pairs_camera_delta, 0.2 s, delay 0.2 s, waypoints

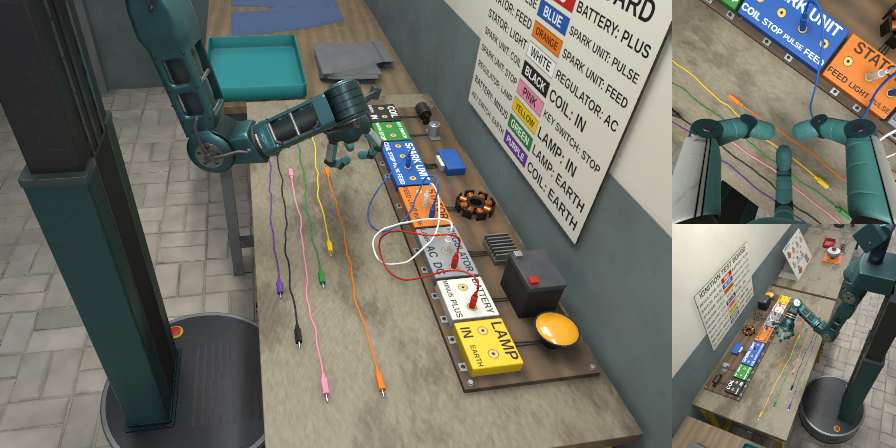R 38 -146 1145, 17 53 83, 27 79 -55, 23, tips 0 -20 136, 17 10 136, -17 10 136. Base. Camera 755, 3 -76 -65

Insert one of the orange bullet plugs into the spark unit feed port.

position x=-38 y=-10 z=+59 rotation rx=+10.4 ry=-10.9 rz=+9.3 grip=-1 thumb thumb_x=+0 thumb_y=+0 thumb_z=+0 index index_x=+0 index_y=+0 index_z=+0 middle middle_x=+0 middle_y=+0 middle_z=+0
